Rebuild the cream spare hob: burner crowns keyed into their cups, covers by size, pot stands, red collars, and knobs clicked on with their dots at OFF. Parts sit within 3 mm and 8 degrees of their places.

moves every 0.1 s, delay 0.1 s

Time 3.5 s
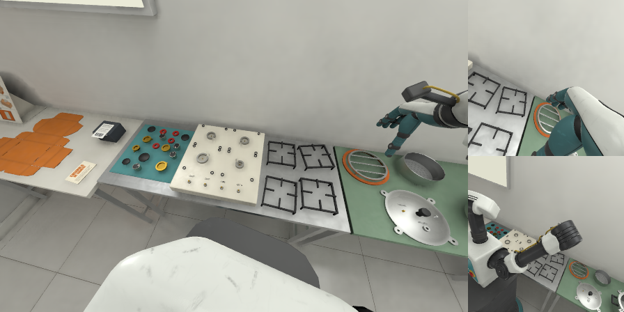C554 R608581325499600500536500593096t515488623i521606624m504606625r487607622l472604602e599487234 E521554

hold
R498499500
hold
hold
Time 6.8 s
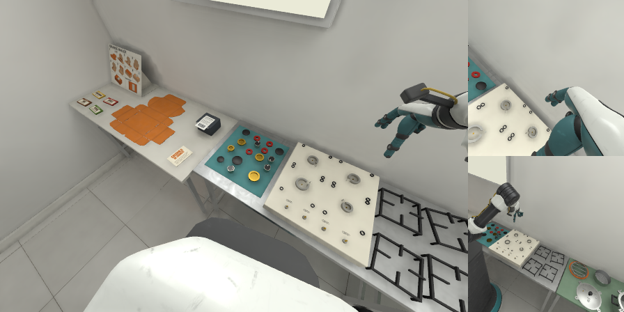C554 R608581325499600500536500593096t515488623i524605624m506606625r490540566l479539559e599487233 E521554

B496566544
B496562541
B496559539
B497554536
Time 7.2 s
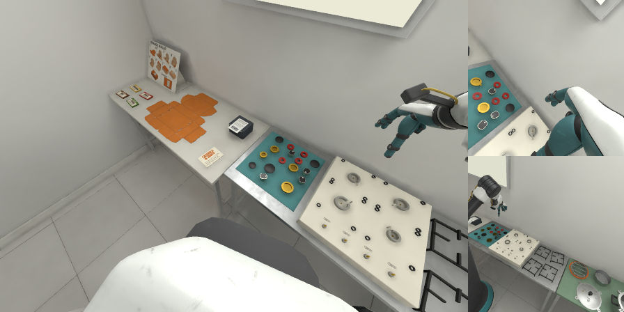C554 R608581325499600500536500593096t515488623i524605624m506606625r490540566l479539559e600487233 E521554

B498548533
B498543529
B499537525
B499532521
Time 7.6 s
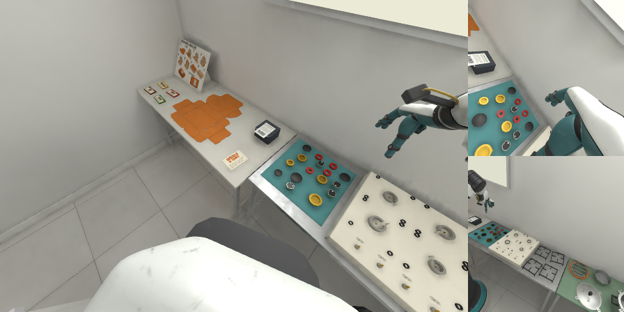C554 R609581325499600500536500593096t515488623i524605624m506606625r490540566l479539559e598487235 E521554

B499524516
B499518512
B500510507
hold
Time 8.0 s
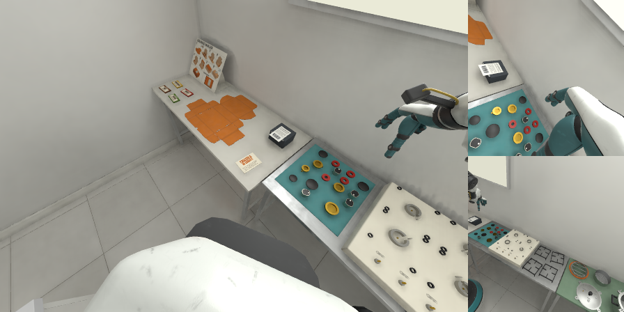C554 R609581325500600500536500593096t515488623i524605624m506606625r490540566l479539559e600487234 E521554

hold
hold
E489499
E463495
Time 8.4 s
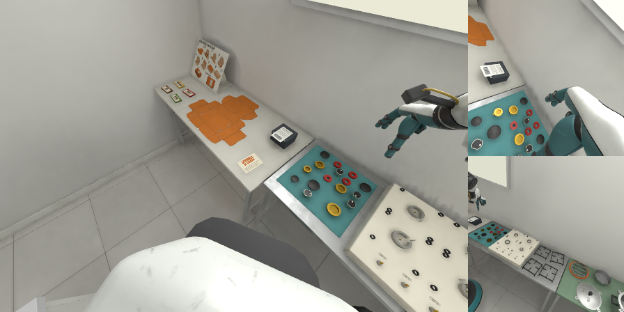C554 R608581325499600500536500593096t515488623i524605624m506606625r490540566l479539559e599487234 E521554

E429491
E397487
E376485
E371484
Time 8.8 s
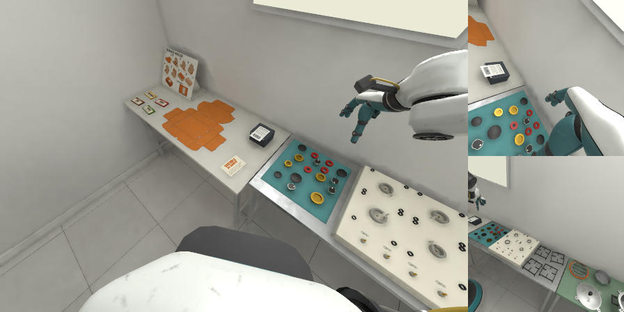C552 R576582351500600500507500600096t515488623i524605624m506606625r490540566l479539559e594488262 E504552

E383486
E411489
E447494
hold
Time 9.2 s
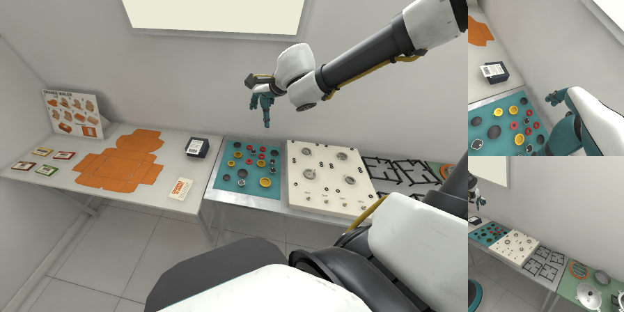C549 R510583371499600500459500591096t515488623i524605624m506606625r490540566l479539559e568489301 E476549

hold
hold
hold
hold
hold
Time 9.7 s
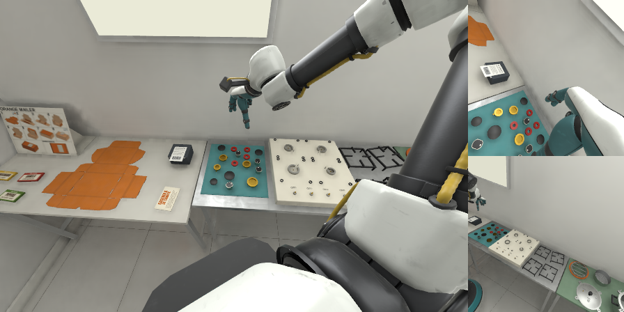C549 R506583371500600499456500590096t515488623i524605624m506606625r490540566l479539559e566489303 E474549

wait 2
R500498500
R502498501501499500500
R503497502502498500500
R505496503502497500500
R506496504503497500500
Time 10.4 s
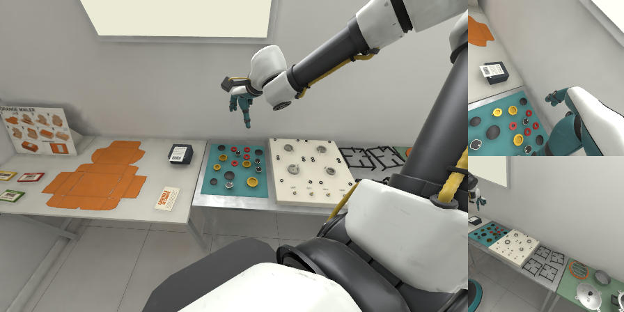C549 R507583373499600501454499589096t515488623i524605624m506606625r490540566l479539559e569490303 E474549

R508496505503497500500
R509496506504497500500
R510496507504496500500
R512496507505496499500
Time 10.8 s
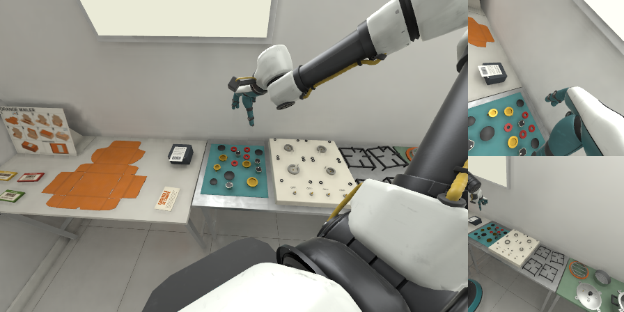C549 R510582375499600505451495587096t515488623i524605624m506606625r490540566l479539559e576494303 E474549

R513497508505495499500
R515497508505495499500
R516498509506495499500
R517499509507495499500
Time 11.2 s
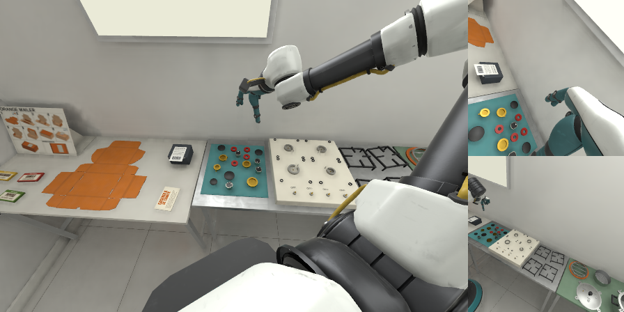C549 R517581379500599512445489583096t515488623i524605624m506606625r490540566l479539559e585502303 E474549

R518500510507495499500
R519502510507495499500
R520503510507495498500
R520505510508495498500
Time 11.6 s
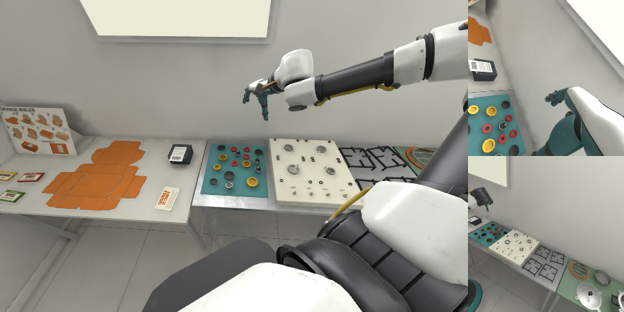C549 R525582384500598522439483577096t515488623i524605624m506606625r490540566l479539559e596514302 E474549

R520507510508495497500
R520509509508495497500
R520511509508495496500
R519514508508495496500
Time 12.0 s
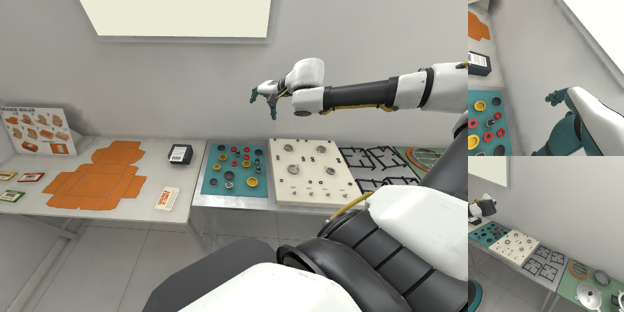C549 R533586388502595532433477571096t515488623i524605624m506606625r490540566l479539559e605530300 E474549

R518516508508495496500
R517519507507496496500
R515521506507496496500
R512523505507496495500
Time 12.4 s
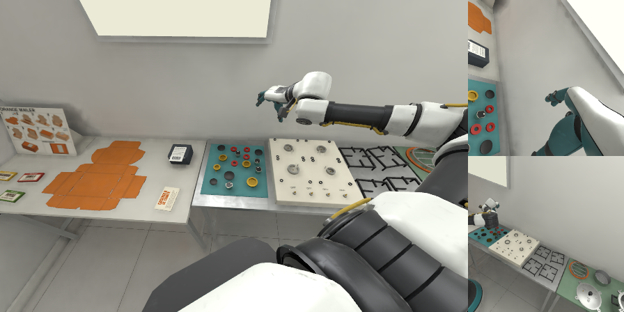C549 R540592391504592540429474565096t515488623i524605624m506606625r490540566l479539559e610550297 E474549

R509526504507496495500e500557491
R507527504506496494500e494556490
R504529503506496494500e490559489
R501530501505495494500e487555490
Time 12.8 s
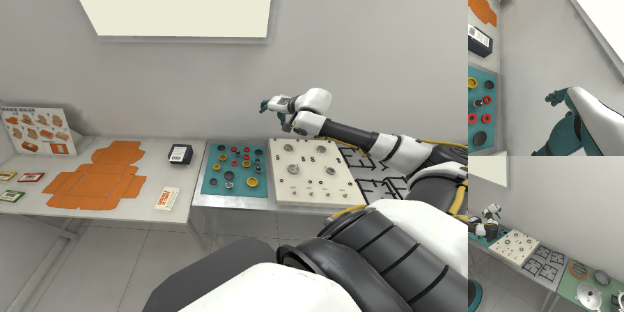C549 R544602393507587548423474559096t515488623i524605624m506606625r490540566l479539559e609573294 E474549

R497531500505495494500
R493531499505495494500
R490532498504495494500
R487532497503495495500
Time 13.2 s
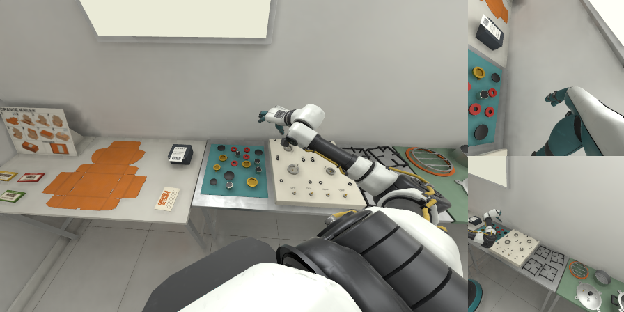C549 R543616394511583555417477551096t515488623i524605624m506606625r490540566l479539559e600594290 E474549

R486531498502496495500
R486531501
R487531506499502499500
R488533510495506502500
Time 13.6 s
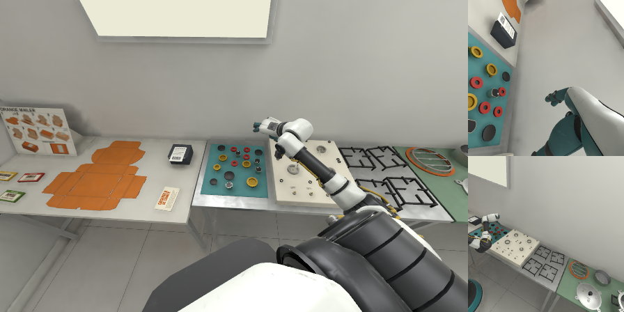C549 R539627394512581557414480548096t515488623i524605624m506606625r490540566l479539559e587610287 E474549

R486535513492509504500
R483536513490510506500
R477535511489510507500
R471533508488509507500
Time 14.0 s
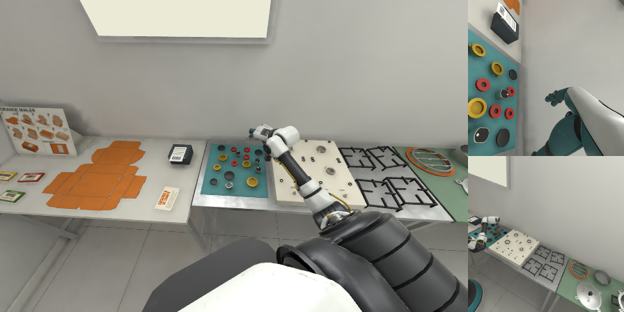C549 R532644398513589544423481561096t515488623i524605624m506606625r490540566l479539559e568620290 E474549

R464531505487507506500
R459528501488504505500
R455524498488503505500
R453521495489502505500
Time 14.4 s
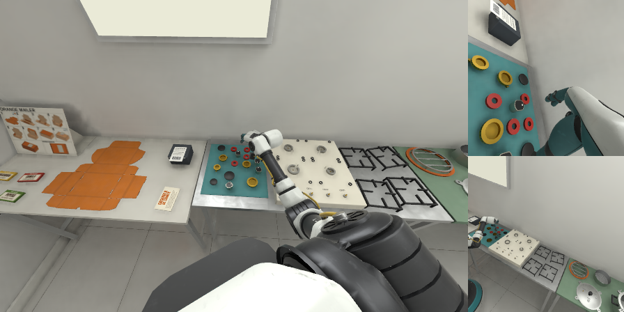C549 R520655399509595529428486568096t515488623i524605624m506606625r490540566l479539559e549623294 E474549

R452516494489501504500
R453513492490499503500
R453509491491498503500
R456507490492498503500
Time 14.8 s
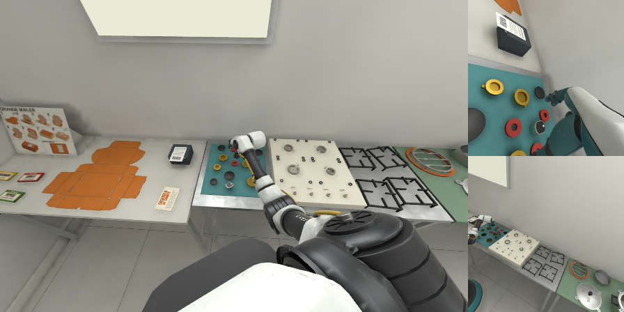C549 R501662396504599515429492570096t515488623i524605624m506606625r490540566l479539559e534621297 E474549

R459504490493498502500
R463503489494498502500
R467501489494498501500
R472500491495498501500
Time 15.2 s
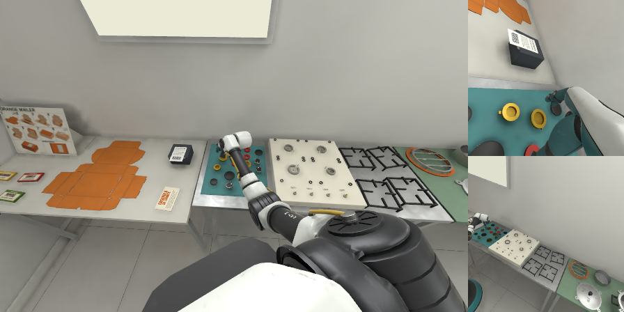C549 R485664392501600505427498569096t515488623i524605624m506606625r490540566l479539559e524619298 E474549

R477499492496498501500
R483499494498498501500
R488498495
R493497497499499500500
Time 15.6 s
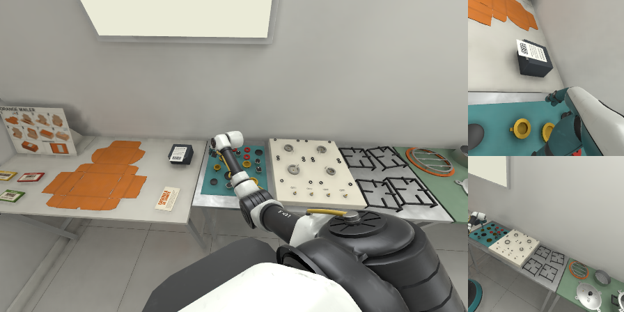C549 R477665390500600501426500567096t515488623i524605624m506606625r490540566l479539559e519617299 E474549

hold
hold
hold
hold
hold
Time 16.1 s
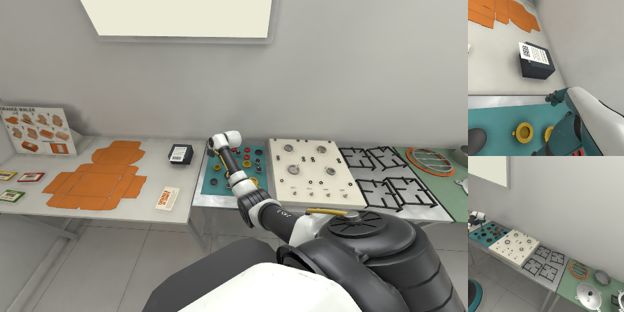C549 R477665389500600500425500567096t515488623i524605624m506606625r490540566l479539559e518617299 E474549

R499498497
R498497497
R498497497
hold
hold
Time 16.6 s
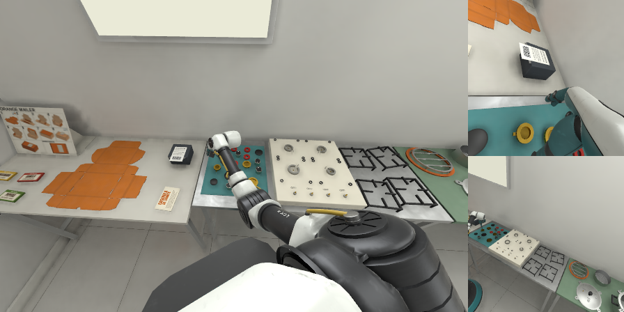C549 R476664389500600500425500567096t515488623i524605624m506606625r490540566l479539559e518617299 E474549

hold
R500500498t500509501i500488501m500491500
R500502498t500512501i500485501m500488500
R500506498t500512501i500487500m500488500
R501510498501501500500t500512500i500489500m500488500
R501516498t500512500i500495500m500488500
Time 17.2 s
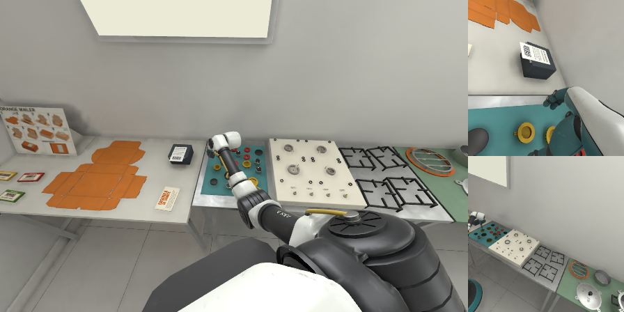C549 R476666389500600500425500567077t515500624i524590625m506594625r490540566l479539559e518617298 E474549

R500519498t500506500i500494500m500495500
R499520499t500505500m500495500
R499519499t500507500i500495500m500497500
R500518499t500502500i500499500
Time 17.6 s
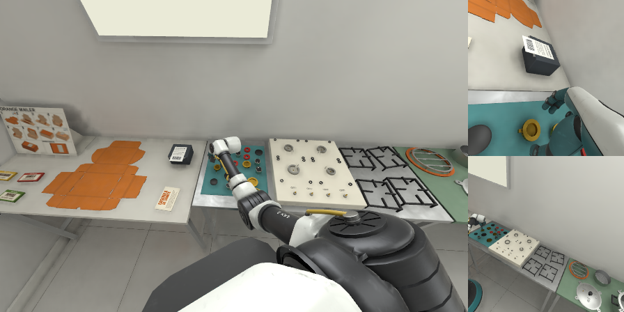C549 R477675389500600500426500567058t515510624i524583625m506584625r490540566l479539559e518617298 E474549

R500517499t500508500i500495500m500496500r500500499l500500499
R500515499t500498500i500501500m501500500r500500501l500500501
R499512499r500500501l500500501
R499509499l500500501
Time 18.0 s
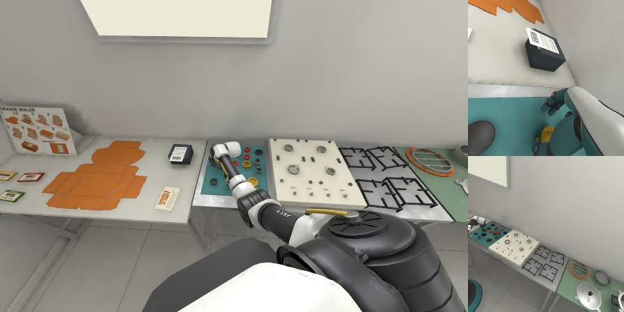C549 R477681389500600500426500567054t515513624i524582625m506582625r490540566l479539560e518616299 E474549

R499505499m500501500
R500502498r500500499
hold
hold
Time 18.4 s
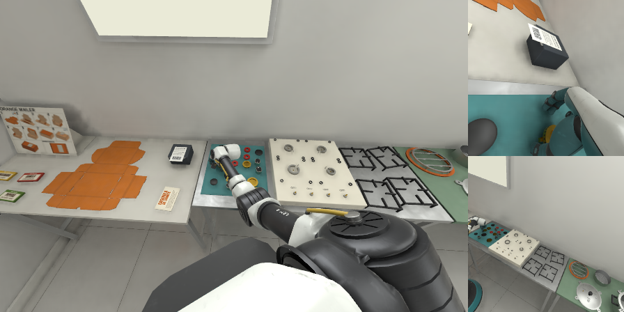C549 R477683388500600500426500567057t515511624i524583625m507583625r490540566l478539560e518616300 E474549

hold
hold
R500494499
R500490499
R499484499
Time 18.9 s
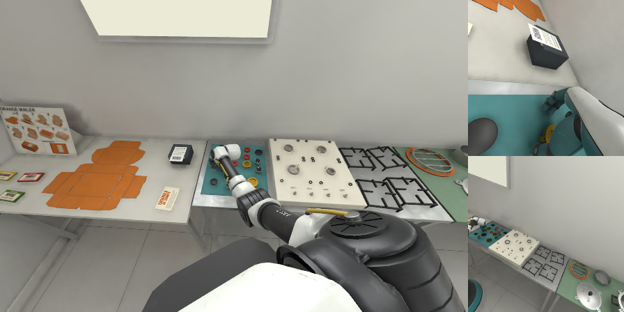C549 R477681388500600500426500567057t515511624i524583625m506583625r490540566l478539560e518616299 E474549

R499480499
R499477499
R500478499
R500483499
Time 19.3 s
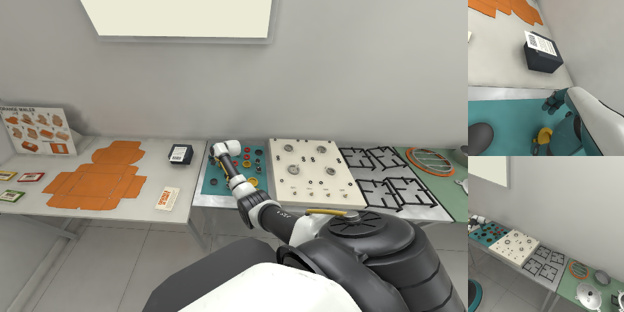C549 R477675389500600501426500567057t515511624i524583625m506583625r490540566l478539560e518617298 E474549

R500489499
R500494498
hold
hold
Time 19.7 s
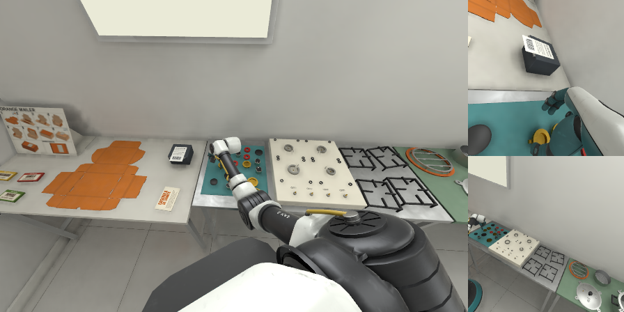C549 R477672388500600500426500567057t515511624i524583625m506583625r490540566l478539560e518617298 E474549

hold
R501499501500497499500
R504499503500494499500
R508500506500489500500
R511502507500486500500
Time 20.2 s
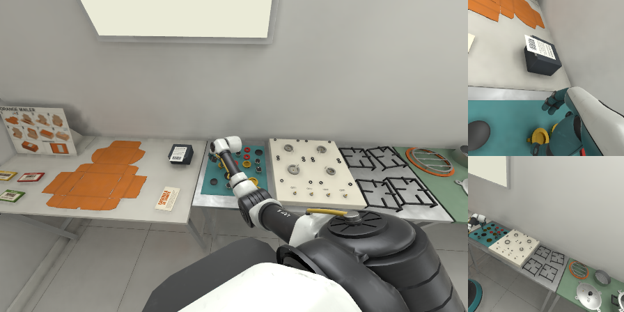C549 R478673390501600500421500562057t515511624i524583625m506583625r490540566l478539560e520616301 E474549

R513504507500485500500
R511505507500487500500
R507504504500491500500
R503502502500495500500
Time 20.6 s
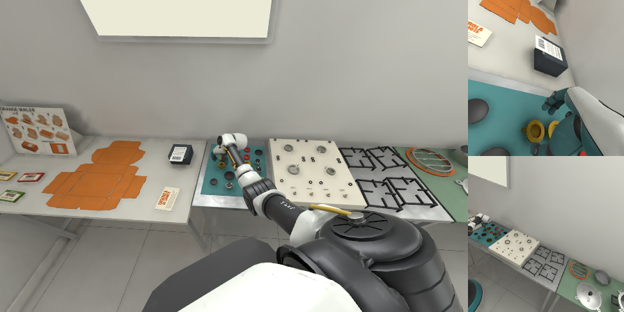C549 R482675393501600500412500547057t515511624i524583625m506583625r490540566l478539560e522611308 E474549

hold
R500499498
hold
hold
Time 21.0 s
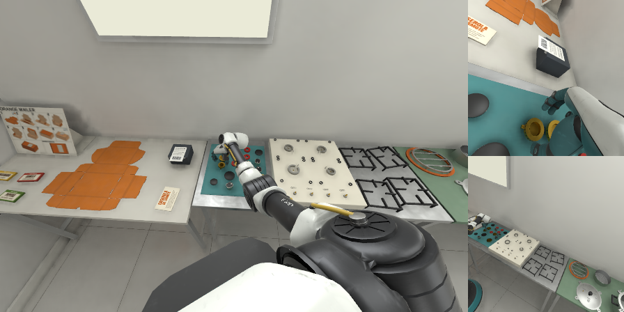C549 R483676393501600500411501546057t515511624i524583625m506583625r490540566l478539560e522610308 E474549

hold
R500503499
R500507499
R500510499
R500511499
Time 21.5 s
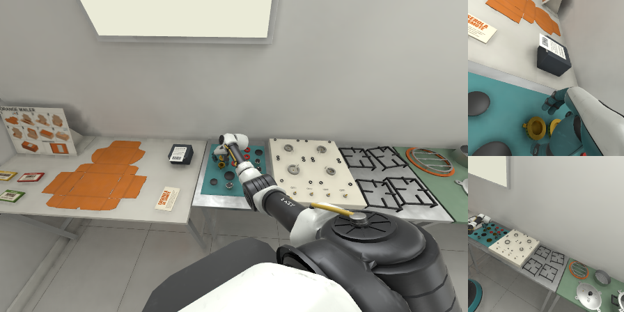C549 R483678393501600500411501546057t515511624i524583625m506583625r490540566l478539560e522610309 E474549

R500511499
R500510498
R500506499
R499503499
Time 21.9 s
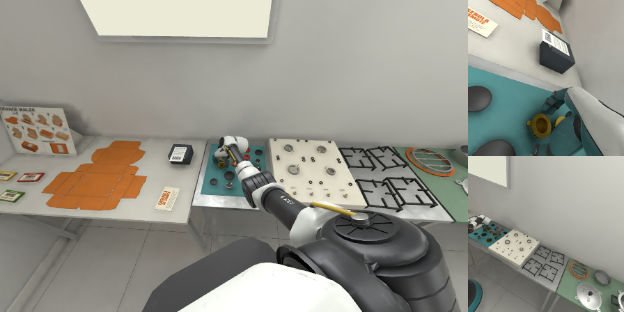C549 R483683393501600500411501546057t515511624i524583625m506583625r490540566l478539560e521608311 E474549

R499500499
hold
hold
hold
Rt500505500i500495500m500495500
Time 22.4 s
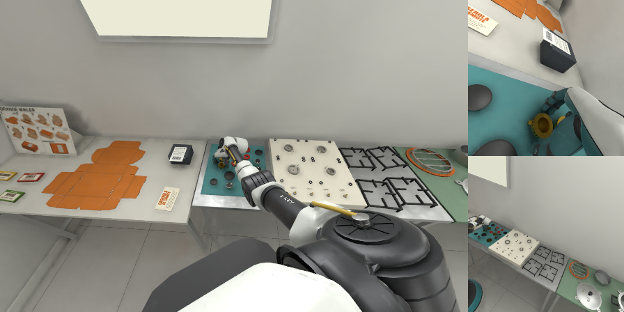C549 R483683393501600500411501546057t515511624i524583625m506583625r490540566l478539560e521607311 E474549

hold
R500497499t500505500i500495500m500495500
Rt500504500i500495500m500495500
Rt500504500i500495500m500495500
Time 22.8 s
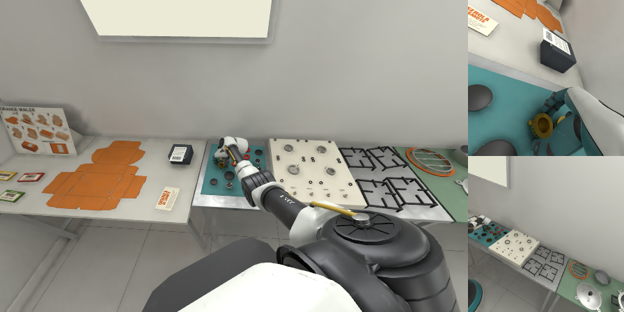C549 R483683393501600500411501546046t515516624i524577625m506577625r490540566l478539560e521607311 E474549

Rt500504500i500495500m500495500
Rt500504500i500495500m500495500
Rt500504500i500499500m500495500
Rt500504500m500495500
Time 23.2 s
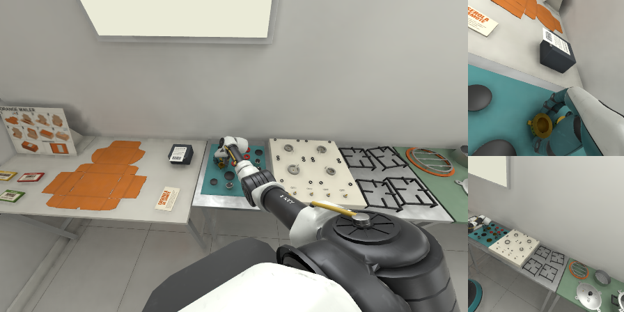C549 R483683393501600500411501546037t515520625i524573626m506571626r490540566l478539560e521607311 E474549

Rt500501500i500498500m500499500
R500497498t500509498i499493499m500496498r500500499l501500498
R500496498t501516496i499490498m500493497r500500497l501500497
R500494498t501517496
R500491499t501517496i499490498m500492498r500500497l501500497
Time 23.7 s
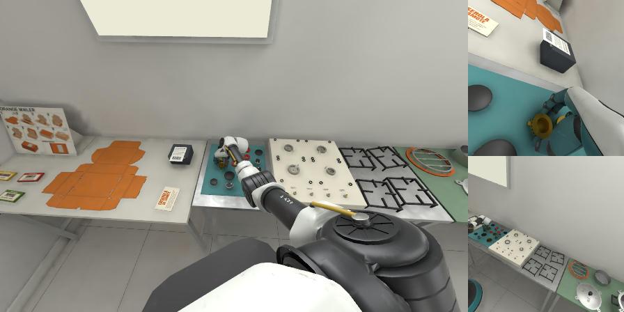C549 R483683393501600500411501546034t515521624i524571625m507570625r490540564l479539557e521608311 E474549

R505485498500502500500r500500497
R513480497500506500500t502518496l501500498
R530476494500513500500t502519496i498489498m499491497r500500497l500500498
R545475492500519500500t503522494i498488497m499489496l500500498
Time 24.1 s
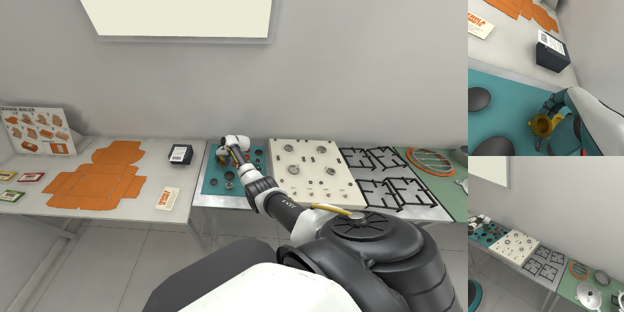C549 R491675392501600500417501555034t515521624i524571626m506570625r490540560l479539555e527614305 E474549

R560477490500524500500t503523494i498487497r500500497l500500498
R568480490500528500500l500501498
R572482489500530500500r500501498
R572484489500531500500
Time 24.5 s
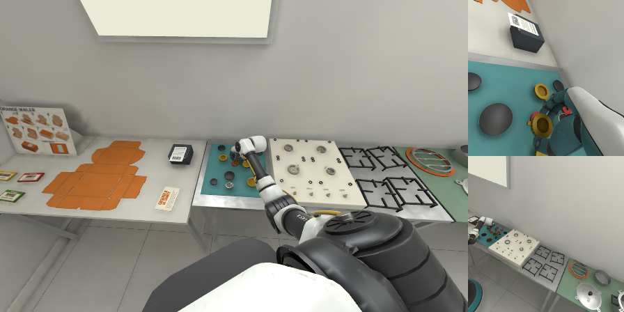C549 R516668389500600500442500582033t515522624i524571626m506569625r491540558l479540552e545623294 E474549

R572484489500531500500
R572485489500531500500t502523494r499501499l500501499
R574485489500532500500
R578486489499534500500
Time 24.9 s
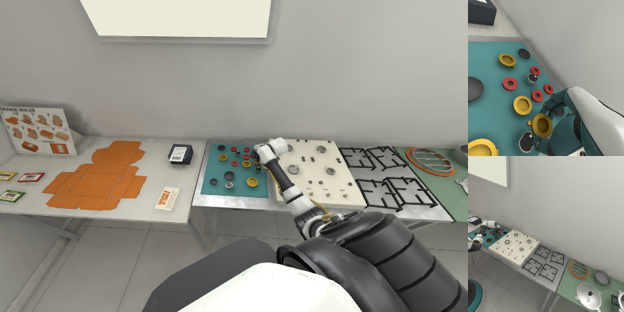C549 R545663385500600500481500598033t515522624i524571626m506569625r490541557l478541551e568622285 E474549

R577487489499534500500r500502499l500501499
R575488489500533500500
R573490489500532500500
R573491489500532499500
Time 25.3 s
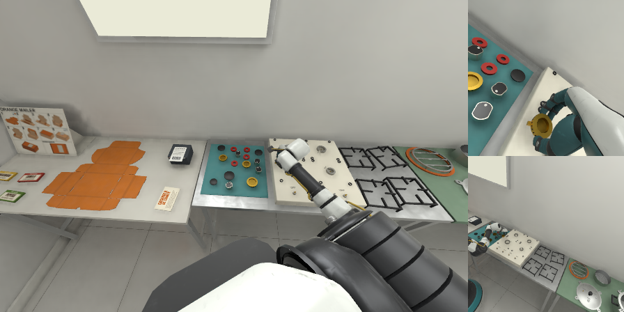C549 R570660382500600500519500598033t515522624i524571626m506569625r490543556l478542551e591610280 E474549

R573494490499532499500
R573497490500531500500
R574500490500531500500
R573502489500532500500
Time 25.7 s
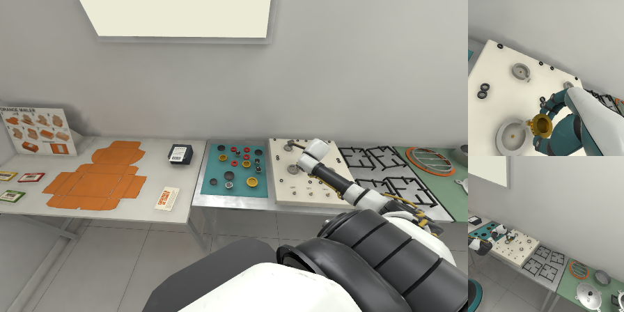C549 R599659378500600500557500582033t515522624i524571626m506569625r490543556l478542551e605594280 E474549

R572504489500532500500
R570505490500531499500
R559505491499525499500
R542506493499519499500
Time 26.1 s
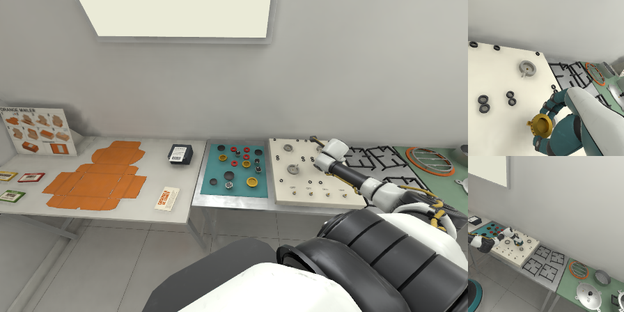C549 R625661375500600500584501554033t515522624i524571626m506569625r490543556l478542551e607589282 E474549

R523504495500511500500
R509502498
R501500499t501523494
R499499499500500499500
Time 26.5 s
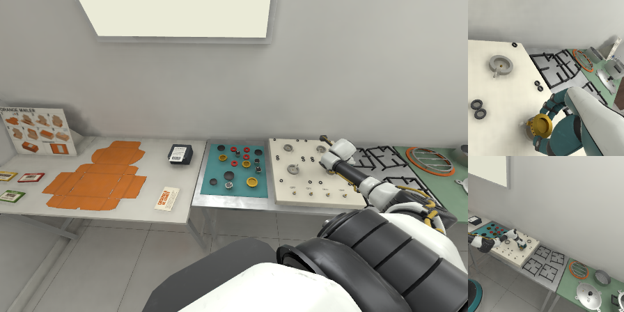C549 R632663374499600500589501545033t515522624i524571626m506569625r490543556l478542551e605591283 E474549

hold
hold
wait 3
R498497500
hold
